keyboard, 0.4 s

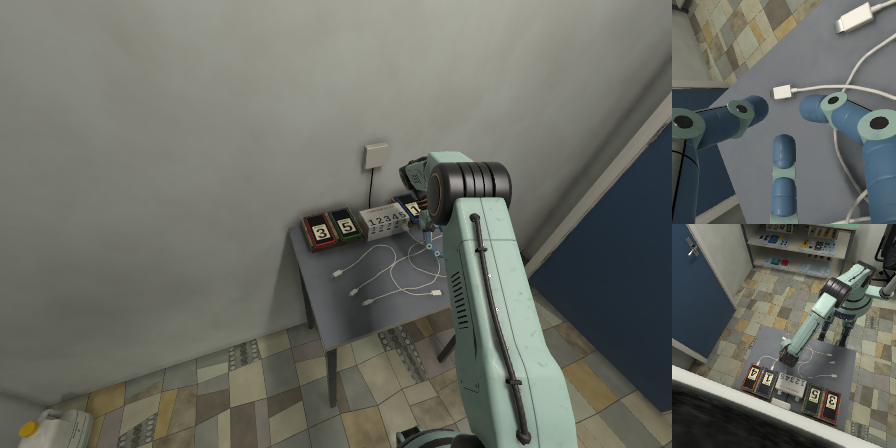R 339 612 512, 44 74 -51, -48 68 56, 26, tips 0 -21 147, 18 10 147, -18 11 147. Base. Camera 713, 0 70 71, 100 0 0

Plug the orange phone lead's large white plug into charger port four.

> d9 f19 s13 k4 q29 l7
